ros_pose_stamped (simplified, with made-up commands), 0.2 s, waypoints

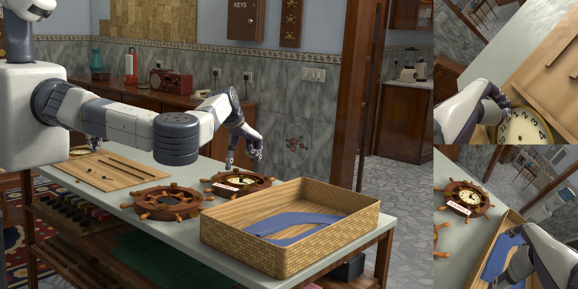R 522 -399 202, 0 0 -100, 100 0 0, 96, tips 15 -13 123, 24 106 124, 7 106 126, -9 40 66, -21 39 59. L 586 573 25, -7 2 -100, -97 25 7, 0, tips 15 -43 124, 21 -54 125, 5 -54 125, -12 -50 122, -28 -51 110. Base. Camera -479 -1292 599, 68 69 -25, 71 -70 3
right_pose: {position: {x: 0.5216, y: -0.3991, z: 0.2023}, orientation: {x: 0.706, y: 0.708, z: 0.001, w: 0.001}}
right_gripper: {position: 0.0960}
right_thumb: {thumb_x: 0.0151, thumb_y: -0.0125, thumb_z: 0.1228}
right_index: {index_x: 0.0240, index_y: 0.1058, index_z: 0.1243}
right_middle: {middle_x: 0.0067, middle_y: 0.1061, middle_z: 0.1255}
right_ring: {ring_x: -0.0095, ring_y: 0.0401, ring_z: 0.0659}
right_little: {little_x: -0.0215, little_y: 0.0390, little_z: 0.0594}
left_pose: {position: {x: 0.5856, y: 0.5727, z: 0.0246}, orientation: {x: 0.611, y: -0.791, z: -0.028, w: 0.022}}
left_gripper: {position: 0.0000}
left_thumb: {thumb_x: 0.0147, thumb_y: -0.0425, thumb_z: 0.1238}
left_index: {index_x: 0.0206, index_y: -0.0543, index_z: 0.1254}
left_middle: {middle_x: 0.0045, middle_y: -0.0544, middle_z: 0.1246}
left_ring: {ring_x: -0.0122, ring_y: -0.0501, ring_z: 0.1222}
left_little: {little_x: -0.0279, little_y: -0.0514, little_z: 0.1097}
base: {forward: 0.0000, left: 0.0000, turn_left: 0.000}

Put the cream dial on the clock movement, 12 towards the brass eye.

right_pose: {position: {x: 0.5220, y: -0.3985, z: 0.2023}, orientation: {x: 0.706, y: 0.708, z: 0.001, w: 0.001}}
right_thumb: {thumb_x: 0.0151, thumb_y: -0.0126, thumb_z: 0.1227}
right_index: {index_x: 0.0241, index_y: 0.1058, index_z: 0.1245}
right_middle: {middle_x: 0.0066, middle_y: 0.1063, middle_z: 0.1255}
right_ring: {ring_x: -0.0095, ring_y: 0.0401, ring_z: 0.0660}
right_little: {little_x: -0.0209, little_y: 0.0395, little_z: 0.0600}
left_pose: {position: {x: 0.5856, y: 0.5727, z: 0.0326}, orientation: {x: 0.611, y: -0.791, z: -0.028, w: 0.022}}
left_thumb: {thumb_x: 0.0197, thumb_y: -0.0745, thumb_z: 0.1058}
left_index: {index_x: 0.0198, index_y: -0.0344, index_z: 0.1157}
left_middle: {middle_x: 0.0052, middle_y: -0.0446, middle_z: 0.1194}
left_ring: {ring_x: -0.0112, ring_y: -0.0441, ring_z: 0.1192}
left_little: {little_x: -0.0278, little_y: -0.0513, little_z: 0.1097}
